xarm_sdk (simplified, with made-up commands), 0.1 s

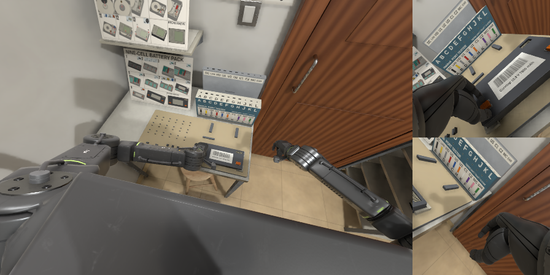R 454 -257 74, 0 0 -100, 99 14 0, 16, tips 13 19 105, 13 59 106, 6 36 62, -8 34 55, -18 33 50. L 380 82 51, 0 0 -100, -100 4 0, 9, tips 13 -24 105, 13 -54 106, 6 -37 61, -8 -34 54, -18 -33 49. Base. Head 12 60. Camera 118 13 695, 49 11 -87, 21 -98 0
right.set_servo_cartesian([454.4, -256.6, 73.9, 179.9, 0.2, 98.2])
right.set_gripper_position(167)
right.move_thumb(12.7, 19.1, 104.7)
right.move_index(13.2, 58.8, 105.9)
right.move_middle(5.5, 36.3, 62.5)
right.move_ring(-8.4, 33.9, 55.4)
right.move_little(-18.3, 33.0, 49.7)
left.set_servo_cartesian([380.4, 81.5, 51.1, -180.0, 0.1, -92.6])
left.set_gripper_position(92)
left.move_thumb(12.7, -24.2, 104.9)
left.move_index(13.1, -54.5, 105.6)
left.move_middle(5.6, -36.5, 61.5)
left.move_ring(-8.0, -34.3, 53.5)
left.move_little(-17.6, -32.5, 48.9)
base.move(0.0, 0.0, 0.0)
head.move(12.1, 59.9)

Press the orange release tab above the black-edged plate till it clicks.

right.set_servo_cartesian([454.3, -256.6, 74.0, 179.9, 0.2, 98.2])
right.set_gripper_position(164)
right.move_thumb(12.6, 18.8, 104.4)
right.move_index(13.2, 58.6, 105.9)
right.move_middle(5.5, 36.4, 62.6)
right.move_little(-17.9, 33.0, 49.0)
left.set_servo_cartesian([380.2, 81.7, 51.9, -180.0, 0.1, -92.6])
left.set_gripper_position(98)
left.move_thumb(12.9, -24.2, 105.0)
left.move_index(13.0, -54.2, 105.6)
left.move_middle(5.6, -36.6, 62.2)
left.move_ring(-8.0, -34.4, 55.2)
left.move_little(-17.7, -32.5, 49.8)
